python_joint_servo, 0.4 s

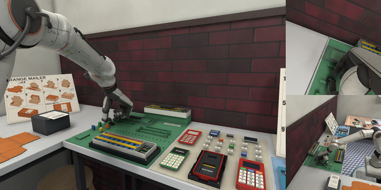R joints -23 24 86 -20 45 29, 701 294 14, -11 24 -96, 98 -13 -14, 5, tips 24 48 155, 25 86 157, 9 62 106, -14 57 94, -30 56 84. Torso joints 291. Base. Camera 97 -271 309, 83 53 -20, 53 -85 -3
arm.servo_j([-0.405, 0.424, 1.501, -0.356, 0.794, 0.511])
arm.gripper.move(0.005)
arm.move_thumb(0.024, 0.048, 0.155)
arm.move_index(0.025, 0.086, 0.157)
arm.move_middle(0.009, 0.062, 0.106)
arm.move_ring(-0.014, 0.057, 0.094)
arm.move_little(-0.030, 0.056, 0.084)
torso.move(0.291)
base.move(0.000, 0.000, 0.000)

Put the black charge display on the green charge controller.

arm.servo_j([-0.404, 0.427, 1.511, -0.346, 0.773, 0.518])
arm.gripper.move(0.004)
arm.move_thumb(0.025, 0.049, 0.155)
arm.move_index(0.025, 0.084, 0.157)
arm.move_little(-0.030, 0.055, 0.084)
